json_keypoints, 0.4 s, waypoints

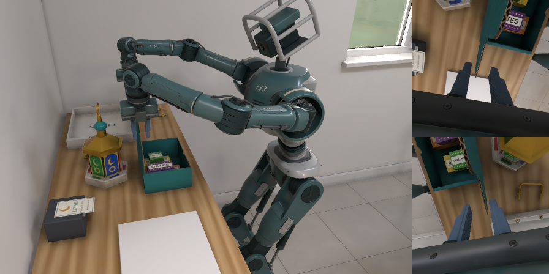R 581 -160 268, -2 20 -98, 100 7 -1, 30. L 566 169 263, 1 -17 -99, -100 -6 0, 30. Base. Camera 571 1170 754, -19 -87 -45, -98 21 0
{"right": {"points": [583.0, -183.3, 386.0, 555.8, -161.6, 268.6, 605.3, -158.1, 268.2]}, "left": {"points": [564.2, 188.8, 381.5, 541.0, 167.4, 263.2, 590.5, 170.6, 263.3]}, "base": [0.0, 0.0, 0.000]}

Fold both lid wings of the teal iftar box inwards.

{"right": {"points": [589.5, -182.9, 342.0, 566.3, -160.6, 224.6, 607.8, -157.7, 224.3]}, "left": {"points": [565.7, 183.3, 347.3, 547.0, 161.9, 228.8, 588.7, 164.8, 229.1]}, "base": [0.3, -0.3, -0.001]}
